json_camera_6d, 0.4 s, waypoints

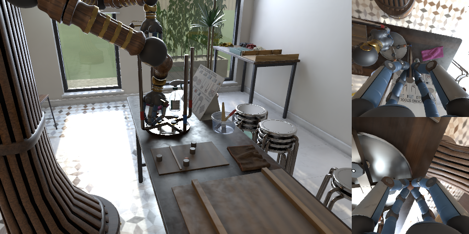R -140 27 1467, -21 94 27, -96 -24 11, 15, tips 0 -17 178, 18 0 178, 0 17 178, -17 0 178. L -140 -378 1506, -1 91 40, -94 -15 30, 14, tips 0 16 179, 17 0 179, 0 -17 180, -17 0 179. Base. Camera 685, 1 -92 -40
{"right": {"position": [-0.140, 0.027, 1.467], "rotation": [-0.170, 0.234, -0.957, -0.963, -0.244, 0.111], "gripper": 0.015, "thumb": [0.000, -0.017, 0.178], "index": [0.018, 0.000, 0.178], "middle": [0.000, 0.017, 0.178], "ring": [-0.017, 0.000, 0.178]}, "left": {"position": [-0.140, -0.378, 1.506], "rotation": [-0.337, 0.376, -0.863, -0.941, -0.146, 0.304], "gripper": 0.014, "thumb": [0.000, 0.016, 0.179], "index": [0.017, 0.000, 0.179], "middle": [0.000, -0.017, 0.180], "ring": [-0.017, 0.000, 0.179]}, "base": [0.000, 0.000, 0.000]}

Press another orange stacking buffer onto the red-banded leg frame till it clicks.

{"right": {"position": [-0.140, 0.029, 1.469], "rotation": [-0.171, 0.235, -0.957, -0.963, -0.243, 0.112], "gripper": 0.000, "thumb": [0.000, -0.011, 0.175], "index": [0.007, 0.000, 0.173], "middle": [0.000, 0.006, 0.173], "ring": [-0.007, 0.000, 0.173]}, "left": {"position": [-0.140, -0.378, 1.506], "rotation": [-0.337, 0.376, -0.863, -0.941, -0.146, 0.304], "gripper": 0.000, "thumb": [-0.001, 0.004, 0.173], "index": [0.003, 0.000, 0.171], "middle": [0.000, 0.001, 0.170], "ring": [-0.001, 0.000, 0.170]}, "base": [0.000, 0.000, 0.000]}
